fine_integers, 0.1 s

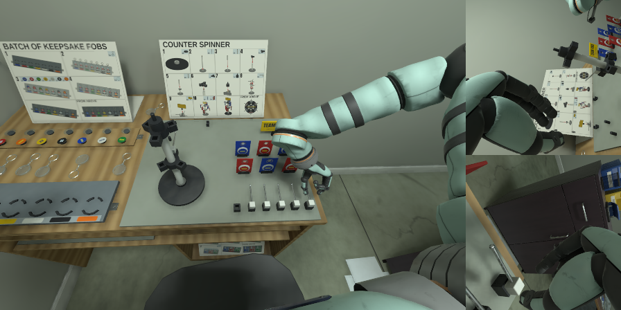R 298 -287 80, -40 7 -91, -17 -98 0, 14, tips 13 21 104, 13 58 106, 6 37 62. L 331 365 311, 56 -20 -80, -30 85 -43, 14, tips 12 -26 105, 20 -53 106, 6 -53 105. Base. Head -10 48. Camera 109 -13 551, 60 -12 -79, -18 -98 1
29754,-28689,7950,-30251,2631,6450,1427,1256,2058,10444,1306,5828,10571,551,3663,6247,33147,36493,31137,-5730,25017,-4599,1449,1207,-2560,10470,1970,-5265,10551,560,-5272,10540,0,0,0,-1806,8373

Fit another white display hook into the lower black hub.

29415,-28890,7894,-30278,2341,6621,1402,1276,2025,10445,1298,5817,10567,549,3668,6262,33174,36504,31126,-5734,25020,-4598,1453,1205,-2519,10496,1970,-5283,10556,559,-5288,10547,2,3,0,-1804,8371
